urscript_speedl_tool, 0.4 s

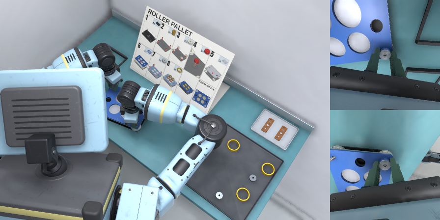R -141 1181 622, 0 100 0, -9 0 -100, 24. L -243 1180 794, 1 100 1, -69 0 72, 24. Base. Camera 1231, -2 87 50, 100 2 0

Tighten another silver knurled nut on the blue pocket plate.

speedl(in_tool([0.000, 0.000, 0.000, 0.00, 0.00, 0.03]), a=5) # right
rq_move(164) # right
speedl(in_tool([0.000, 0.000, 0.000, 0.00, 0.00, 0.05]), a=5) # left
rq_move(164) # left
set_base([0.000, 0.000, 0.000])
